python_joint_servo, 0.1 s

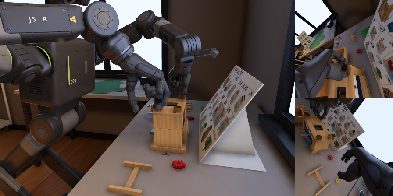R joints 137 69 -118 120 95 -57 19, 447 -245 221, 0 0 -100, 85 53 0, 40, tips 15 19 124, 24 74 125, 6 74 125, -10 40 66, -21 39 59. L joints 122 -1 -126 68 118 -106 162, 511 84 166, 0 0 -100, 32 -95 0, 19, tips 16 -29 125, 24 -62 125, 6 -65 126, -10 -41 66, -21 -39 60. Torso joints 226. Base. Camera 574 -701 377, -25 93 -28, 97 25 -2
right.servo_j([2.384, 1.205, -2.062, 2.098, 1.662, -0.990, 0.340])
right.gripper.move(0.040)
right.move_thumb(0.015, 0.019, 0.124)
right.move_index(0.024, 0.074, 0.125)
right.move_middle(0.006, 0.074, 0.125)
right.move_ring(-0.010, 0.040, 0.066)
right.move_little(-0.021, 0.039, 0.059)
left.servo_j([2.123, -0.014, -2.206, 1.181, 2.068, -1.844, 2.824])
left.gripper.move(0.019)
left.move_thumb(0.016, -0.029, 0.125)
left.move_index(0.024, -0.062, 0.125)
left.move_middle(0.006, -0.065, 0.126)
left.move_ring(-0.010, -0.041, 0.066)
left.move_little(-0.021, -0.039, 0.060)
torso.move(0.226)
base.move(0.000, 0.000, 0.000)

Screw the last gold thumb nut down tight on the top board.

right.servo_j([2.385, 1.205, -2.061, 2.100, 1.661, -0.991, 0.342])
right.move_thumb(0.014, 0.019, 0.125)
right.move_little(-0.022, 0.039, 0.060)
left.servo_j([2.193, 0.068, -2.167, 1.460, 1.824, -1.684, 2.540])
left.gripper.move(0.002)
left.move_thumb(0.016, -0.047, 0.119)
left.move_index(0.023, -0.057, 0.123)
left.move_middle(0.006, -0.057, 0.123)
left.move_ring(-0.010, -0.041, 0.064)
left.move_little(-0.021, -0.039, 0.057)
